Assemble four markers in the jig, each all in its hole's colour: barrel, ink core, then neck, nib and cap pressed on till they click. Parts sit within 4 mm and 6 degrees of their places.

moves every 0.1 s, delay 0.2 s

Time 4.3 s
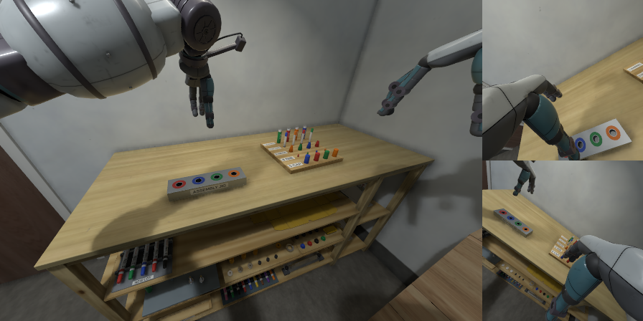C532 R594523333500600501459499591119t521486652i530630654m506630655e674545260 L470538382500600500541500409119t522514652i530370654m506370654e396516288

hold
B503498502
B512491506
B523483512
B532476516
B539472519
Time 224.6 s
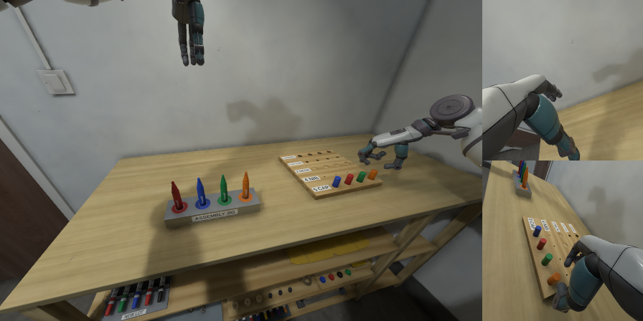C532 R634587386500600500414500551025t524527633i525590635m509555593e669564270 L466498392500600500541500409119t522514652i530370654m506370654e411495289

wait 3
R499502499t500503500i500496500
R498505498t500505500i500495500
R498509498i501495500
R498511498i501495500
R499512498t500502500i500495500
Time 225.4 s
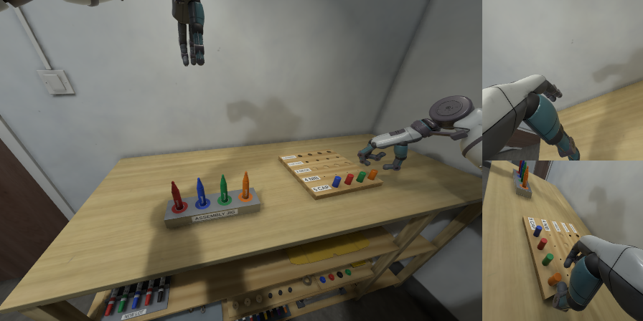C532 R634589385500600500414500550019t524531633i525585635m509555593e669565269 L466498392500600500541500409119t522514652i530370654m506370654e411495289

R499512498t500502500i500495500
R499510499t500503500i500495500
R499506500t500503500i501495500
R500503500t500503500i501495500
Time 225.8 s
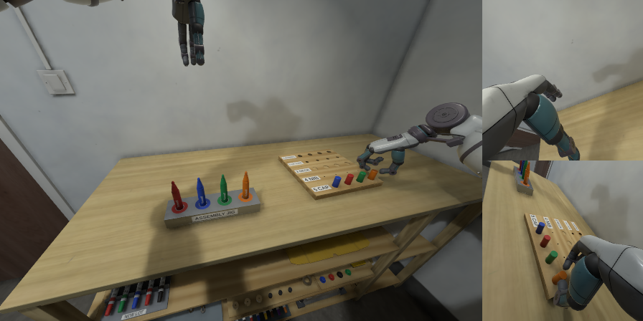C532 R633594385500600500414500551013t524533633i526580636m509555593e669567267 L466498392500600500541500409119t522514652i530370654m506370654e411495289

R500502500t500503500i501495500
Rt500504500i500495500
Rt500500499i500499499
Rt500502498i500498498m500500497
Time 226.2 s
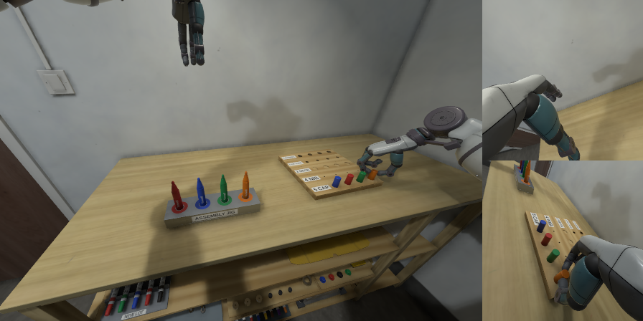C532 R633595385500600500414500550007t524536634i527574636m509555593e669567267 L466498392500600500541500409119t522514652i530370654m506370654e411495289

Rt501503498i501497498m500499496
Rt501505499i501496499m500500496
Ri501495498m500500496
Rm500500496
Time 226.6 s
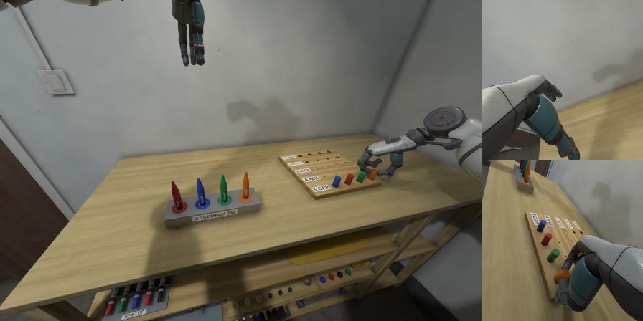C532 R633595385500600500414500551007t524537633i527574635m509554589e669567267 L466498392500600500541500409119t522514652i530370654m506370654e411495289

Rm500500496
R500499500m500500496
R500494500
R498487500m500500496
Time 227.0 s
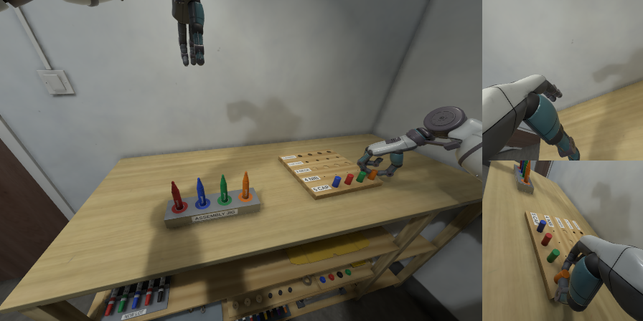C532 R633595385500600500414500551007t524537633i527573635m509555584e669567267 L466498392500600500541500409119t522514652i530370654m506370654e411495289

R492476499
R484467497
R471466494m500501498
R460471491e500490506
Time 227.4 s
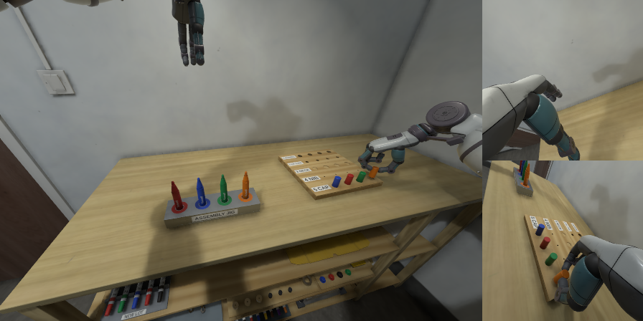C532 R631588384500600500414500551007t524537633i527573635m509555580e669565269 L466498392500600500541500409119t522514652i530370654m506370654e410495289

R453479489e500490506
R449485488e500491505
R448488489e499492507
R447489489
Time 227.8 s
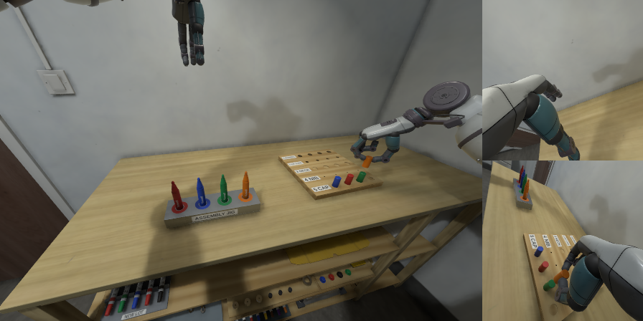C532 R613576380501600500414501551007t524537633i527573635m509556578e669561271 L466498392500600500542500409119t522514652i530370654m506370654e411495289

R447490488
R448490488
R448490489
R447489489
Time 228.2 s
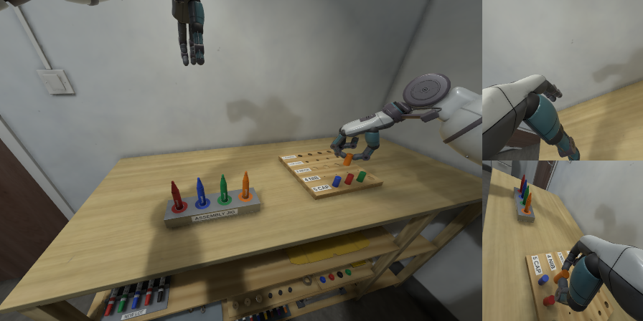C532 R588571375501600500414501551007t524537633i527573635m509556578e668557276 L466498392500600499542500409119t522514652i530370654m506370654e411494289

R447489489
R448490488
R448490488
R448489489
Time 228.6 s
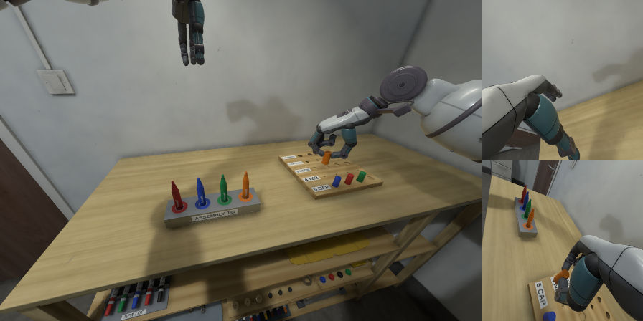C532 R568566371501600500414501551007t524537633i527573635m509556578e665547285 L466498392500600500542500409119t522514652i530370654m506370654e411494289

R447489489
R447489489
R447489489500499501500e481468527
R448489489e476466528
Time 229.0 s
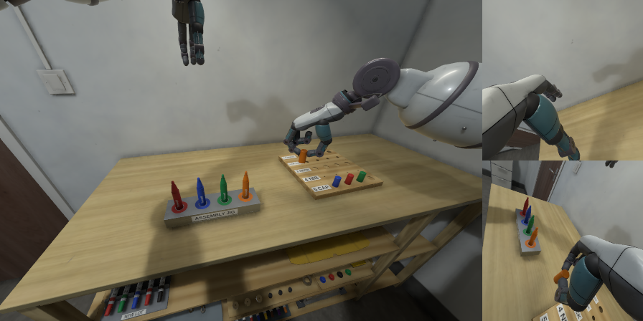C532 R542561365501600500414501550007t524537633i527573635m509556578e659533296 L466498392500600499541500409119t522514652i530370654m506370654e411494289

R448490489e474464527
R448489490e472464526
R451492490e471470525
R457496491e473474521
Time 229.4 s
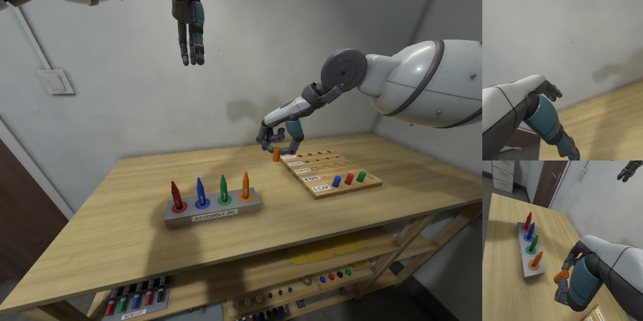C532 R519557360501600500413501550007t524537633i527573635m509556578e648518308 L466498392500600499542500409119t522514652i530370654m506370654e411495289

R471505494
R485510497
R495511499
R500507500
